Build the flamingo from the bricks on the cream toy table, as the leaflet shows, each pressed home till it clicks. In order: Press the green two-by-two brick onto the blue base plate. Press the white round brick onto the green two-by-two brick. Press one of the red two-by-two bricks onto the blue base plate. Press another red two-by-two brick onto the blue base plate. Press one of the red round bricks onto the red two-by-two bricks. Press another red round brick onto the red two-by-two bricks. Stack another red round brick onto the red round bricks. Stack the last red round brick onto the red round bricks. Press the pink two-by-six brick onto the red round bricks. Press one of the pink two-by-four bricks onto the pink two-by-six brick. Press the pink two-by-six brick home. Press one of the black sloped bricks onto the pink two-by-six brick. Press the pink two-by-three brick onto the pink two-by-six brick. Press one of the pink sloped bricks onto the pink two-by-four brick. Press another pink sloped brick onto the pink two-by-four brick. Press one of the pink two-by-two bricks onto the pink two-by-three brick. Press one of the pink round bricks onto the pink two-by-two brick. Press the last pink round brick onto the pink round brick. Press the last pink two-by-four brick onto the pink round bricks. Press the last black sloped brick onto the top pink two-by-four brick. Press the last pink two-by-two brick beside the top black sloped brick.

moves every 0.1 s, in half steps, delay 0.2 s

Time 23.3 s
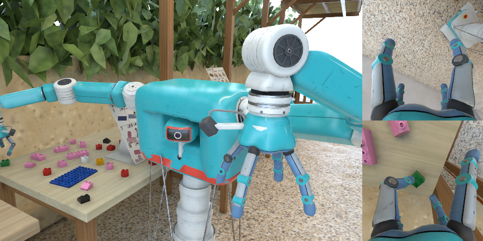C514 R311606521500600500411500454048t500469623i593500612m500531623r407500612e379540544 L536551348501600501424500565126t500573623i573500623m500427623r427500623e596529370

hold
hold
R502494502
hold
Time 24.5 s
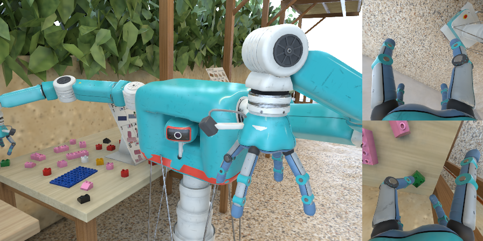C514 R311606521500600500411500454048t500469623i593500612m500531623r407500612e379537544 L536551348501600501424500565126t500573623i573500623m500427623r427500623e596529370

Re497486486
hold
Re499488488
Re499484486
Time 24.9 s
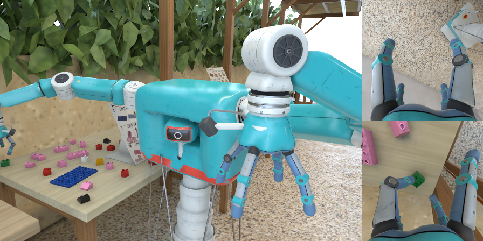C514 R311605520500600500411500454048t500469623i593500612m500531623r407500612e378534541 L536551348501600501424500565126t500573623i573500623m500427623r427500623e596529370

Re499484484
hold
Re497494488
hold
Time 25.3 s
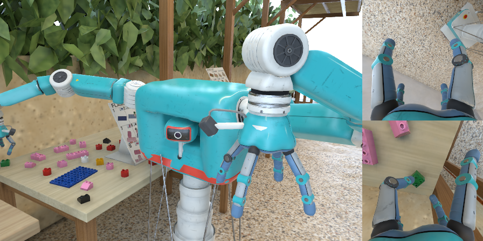C514 R311605521500600500411500454048t500469623i593500612m500531623r407500612e378531539 L536551348501600501424500565126t500573623i573500623m500427623r427500623e596529370

hold
hold
R507510516500502500500
R514524527t500503500m500497500e502508532
